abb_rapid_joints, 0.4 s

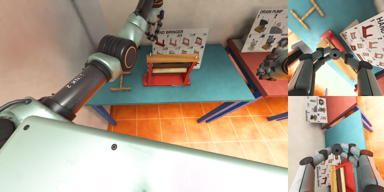R joints 24 52 138 31 -109 -154, 507 -400 395, 70 -32 -64, -70 -11 -71, 19, tips 0 -18 145, 12 20 146, -12 18 146. L joints 78 -17 38 -4 -112 167, 688 64 349, 10 -2 -100, 88 -46 9, 20, tips 0 19 145, 12 -19 145, -12 -18 146. Torso joints 749. Base. Camera 119 11 692, 48 9 -87, 19 -98 0
T_ROB_R: MoveAbsJ [24.1,52.3,137.6,31.0,-108.8,-154.2], vmax, fine, tool0;
T_ROB_R: g_MoveTo 19.5;
T_ROB_R: Set_thumb [0.0,-17.9,144.9];
T_ROB_R: Set_index [11.5,19.6,146.0];
T_ROB_R: Set_middle [-11.5,17.9,146.4];
T_ROB_L: MoveAbsJ [78.5,-16.6,38.5,-4.0,-111.6,167.0], vmax, fine, tool0;
T_ROB_L: g_MoveTo 19.9;
T_ROB_L: Set_thumb [0.0,18.5,145.0];
T_ROB_L: Set_index [11.5,-18.6,145.5];
T_ROB_L: Set_middle [-11.5,-18.3,146.4];
Set_torso [748.7];
Set_base [0.0,0.0,0.0];

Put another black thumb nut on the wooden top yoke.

T_ROB_R: MoveAbsJ [33.6,40.3,123.4,31.7,-111.3,-157.0], vmax, fine, tool0;
T_ROB_R: g_MoveTo 4.8;
T_ROB_R: Set_thumb [0.0,-0.7,137.9];
T_ROB_R: Set_index [11.5,3.7,140.1];
T_ROB_R: Set_middle [-11.5,3.1,140.8];
T_ROB_L: MoveAbsJ [74.1,-16.3,39.9,-4.7,-113.0,167.1], vmax, fine, tool0;
T_ROB_L: g_MoveTo 5.3;
T_ROB_L: Set_thumb [0.0,0.6,137.4];
T_ROB_L: Set_index [11.5,-2.8,138.9];
T_ROB_L: Set_middle [-11.5,-5.4,142.2];
Set_base [0.2,-0.1,0.0];
